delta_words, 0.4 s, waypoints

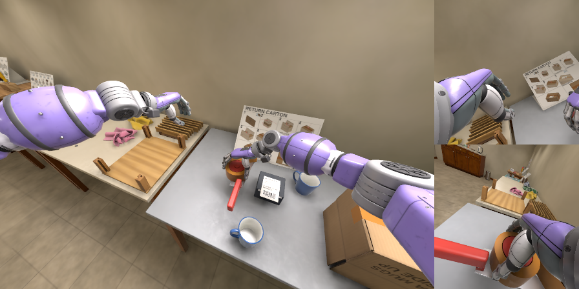R 78 512 404, -17 97 -18, -85 -5 53, 92, tips 14 -7 124, 21 98 126, 4 102 127, -13 106 122. L -120 275 463, 32 89 32, -34 42 -84, 30, tips 15 -24 124, 21 -69 126, 4 -69 125, -12 -70 122. Base. Head 7 41. Camera 1436, 0 66 75, 100 0 0

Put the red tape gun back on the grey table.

R right 1 down 79 tipaway 0 close 15t496516501i500497501m500487501r503485503 L up 1 tipaway 0 open 1t500500500i500499500m500500500r499500500 B500500500
